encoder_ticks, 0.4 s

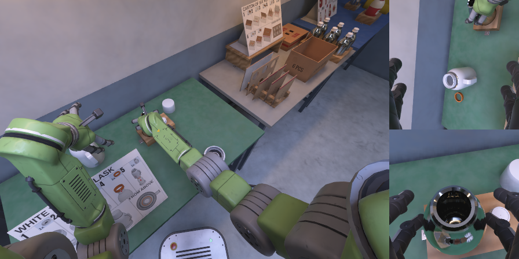R joints -33 25 29 29 156 44 -84, 693 166 133, 68 29 -68, 39 -92 0, 100, tips 19 -58 146, 18 58 147, -18 47 147, -18 -47 147. L joints 11 -24 59 122 119 150 140, 457 271 404, 67 12 -73, -60 -50 -63, 126, tips 18 74 147, 18 -74 147, -18 -74 147, -18 74 147. Torso joints 829. Base. Camera 104 -8 845, 57 -8 -82, -14 -99 0
1668,2333,2382,2382,3821,2544,1092,100,19,-58,146,18,58,147,-18,47,147,-18,-47,147,2178,1772,2716,3437,3399,3757,3642,126,18,74,147,18,-74,147,-18,-74,147,-18,74,147,829,0,0,2048

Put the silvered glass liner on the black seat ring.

1666,2253,2500,2443,3785,2669,1058,100,19,-58,146,18,57,146,-18,30,146,-18,-29,146,2178,1769,2718,3439,3398,3758,3641,126,18,74,147,18,-74,147,-18,-74,147,-18,74,147,829,0,0,2048
